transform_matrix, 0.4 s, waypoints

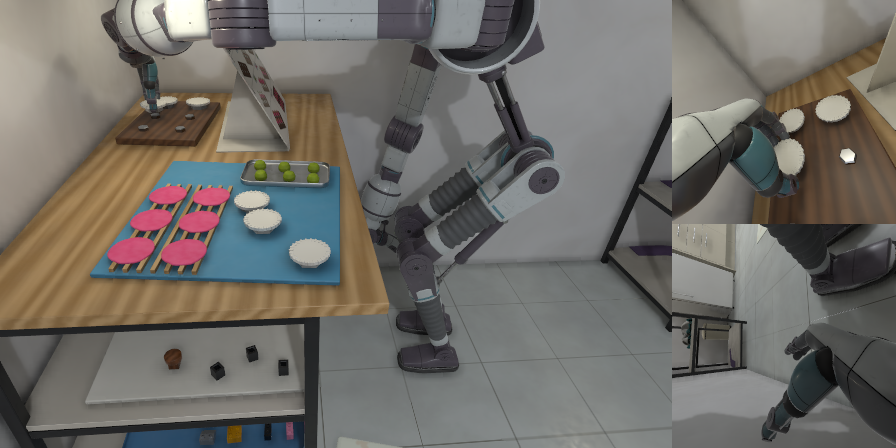R 6 -358 232, -80 -60 1, -47 62 -62, 119, tips 21 -14 152, 30 130 154, 6 130 155. L 907 -19 892, -1 0 -100, -39 92 0, 64, tips 22 -15 153, 34 -99 155, 9 -98 154. Base. Camera 333 1229 1306, 2 -84 -54, -100 -5 3
right matrix: -0.370 -0.473 -0.800 0.006 0.501 0.624 -0.600 -0.358 0.783 -0.623 0.006 0.232; gripper: 0.119; thumb: 0.021 -0.014 0.152; index: 0.030 0.130 0.154; middle: 0.006 0.130 0.155
left matrix: -0.919 -0.394 -0.005 0.907 -0.394 0.919 -0.005 -0.019 0.007 -0.002 -1.000 0.892; gripper: 0.064; thumb: 0.022 -0.015 0.153; index: 0.034 -0.099 0.155; middle: 0.009 -0.098 0.154
base: 0.000 0.000 0.000

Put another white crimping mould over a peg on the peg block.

right matrix: -0.371 -0.471 -0.800 0.006 0.500 0.625 -0.600 -0.358 0.783 -0.622 0.004 0.232
left matrix: -0.918 -0.396 0.002 0.907 -0.396 0.918 -0.006 -0.018 0.001 -0.006 -1.000 0.890; gripper: 0.049; thumb: 0.023 -0.029 0.152; index: 0.034 -0.091 0.154; middle: 0.009 -0.091 0.153
